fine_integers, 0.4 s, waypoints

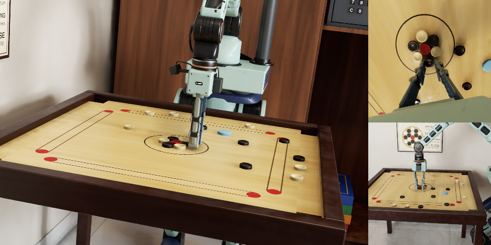R 583 37 27, 0 0 -100, -100 0 0, 29. Base. Camera 1981 273 428, -95 -18 -25, -22 97 11
58328,3698,2682,22213,-22158,45,2863,0,0,0

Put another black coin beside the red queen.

58391,3698,2352,22231,-22178,56,3982,5,-10,2
